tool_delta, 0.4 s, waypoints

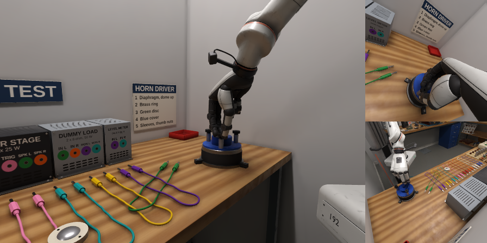R 124 121 631, 0 100 -1, -28 1 96, 17, tips 22 47 176, 33 85 178, 9 86 178, -15 61 79, -31 60 72. Base. Camera 1038, 0 14 99, 100 0 0

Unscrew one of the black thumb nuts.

R500500499500500528505t500497500i499503500m500503500r500501500l500500501 B500500500
